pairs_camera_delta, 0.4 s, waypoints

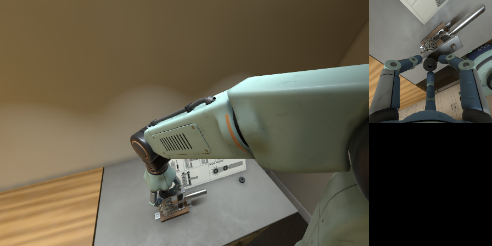R -73 237 483, 1 78 62, 62 48 -62, 40, tips 0 -28 147, 24 14 146, -24 14 147. Base. Camera 1534, 0 -78 -63

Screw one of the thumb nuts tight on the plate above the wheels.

position x=+1 y=+1 z=+0 rotation rx=+0.0 ry=+0.2 rz=+0.1 grip=-30 thumb thumb_x=+0 thumb_y=+11 thumb_z=+0 index index_x=-9 index_y=-5 index_z=+0 middle middle_x=+9 middle_y=-6 middle_z=+0 | base forward=-1 left=+0 turn_left=+0.0
